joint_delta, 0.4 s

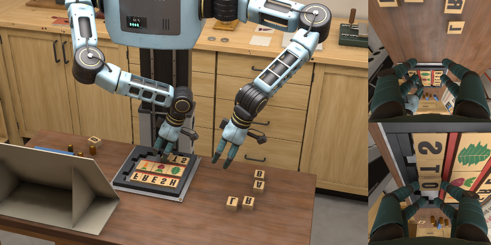R joints 57 -12 -112 78 -116 90 -74, 246 63 48, -2 -32 -95, 100 -9 1, 35, tips 19 -25 131, 19 27 131, -19 15 128, -19 -16 129. L joints 75 81 -108 117 -89 52 25, 349 277 132, -3 -33 -94, 100 -10 0, 47, tips 19 31 131, 19 -32 131, -19 -31 131, -19 31 131. Torso joints 910. Base. Camera 1584 391 991, -84 -16 -51, -19 98 0

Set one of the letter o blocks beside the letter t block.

R500500500500500500500510t500493501i500506500m500510502r500490502 L500500500500500500500499t500501500i500500500m500501500r500500500 B500500500
